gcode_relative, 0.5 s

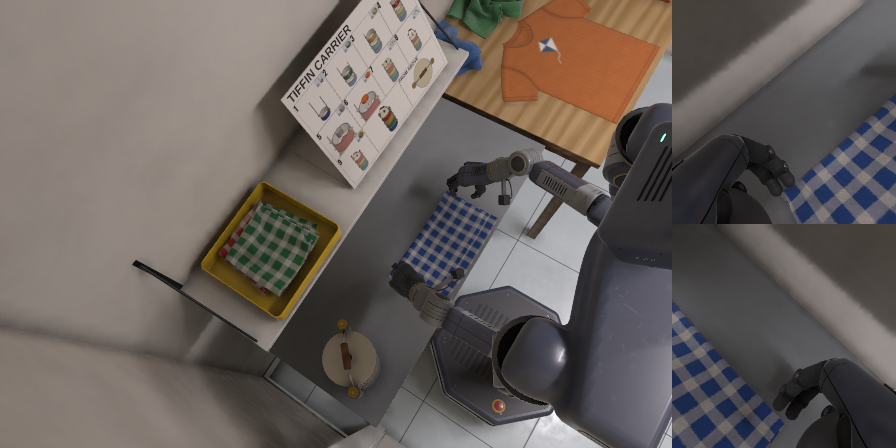R 372 -228 80, 4 10 -99, 95 30 7, 40, tips 15 20 124, 24 74 125, 6 74 125, -10 40 66, -21 39 59. L 371 76 80, 4 -15 -99, -97 24 -7, 40, tips 15 -19 124, 24 -74 125, 6 -74 125, -10 -41 66, -21 -40 60. Base. Camera 206 372 1484, 29 -21 -93, -82 -56 -13

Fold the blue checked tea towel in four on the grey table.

T1 G91 G1 X-26.9 Y13.9 Z-2.8 A-1.4 B0.1 C-2.6 S40.8
T2 G91 G1 X-25.0 Y-14.9 Z-3.7 A2.6 B0.5 C0.8 S40.5
T2 M100 (middle) 0.0 -0.9 0.0
